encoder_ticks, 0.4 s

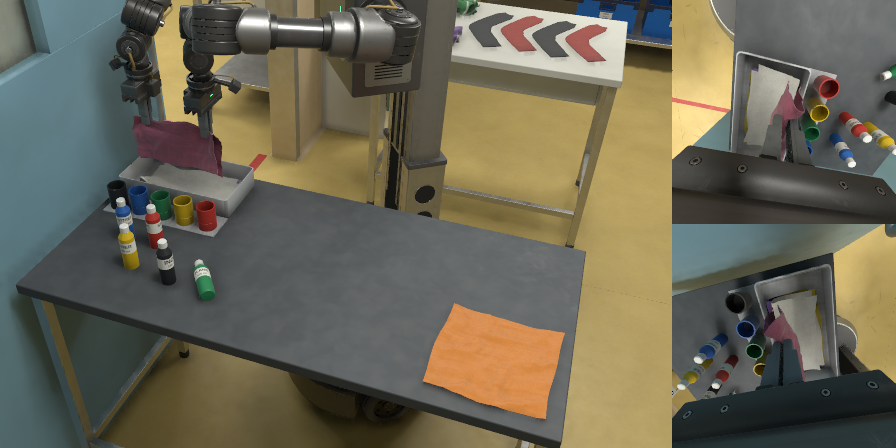R joints 102 0 -124 68 -62 24 17, 610 -76 227, 0 0 -100, -59 -81 0, 2. L joints 99 3 -108 100 -71 6 150, 469 26 226, 0 0 -100, 59 81 0, 8. Torso joints 866. Base. Camera 610 1635 1142, -23 -76 -61, -96 28 1
3212,2047,634,2824,1344,2318,2238,2,3177,2083,821,3184,1238,2116,3757,8,866,0,0,2048

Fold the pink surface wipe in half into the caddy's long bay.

3203,2029,627,2795,1346,2325,2231,0,3172,2093,815,3180,1241,2112,3742,6,866,0,0,2048
